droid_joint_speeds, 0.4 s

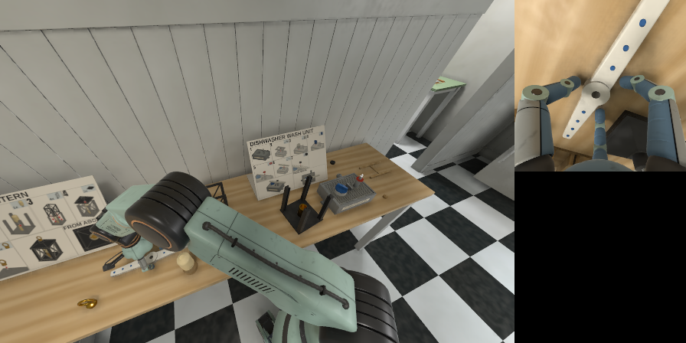R joints -40 55 72 -6 47 51, 456 407 17, 1 0 -100, 99 -12 1, 65, tips 0 -41 146, 35 20 147, -35 20 147. Torso joints 290. Base. Camera 42 169 724, 61 -35 -71, -50 -86 0

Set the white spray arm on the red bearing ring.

[0.00, 0.00, 0.00, 0.00, 0.00, 0.00, 0.71, 0.000, 0.031, 0.000, -0.025, -0.015, 0.000, 0.028, -0.015, 0.000, 0.000, 0.000, 0.000, 0.000]
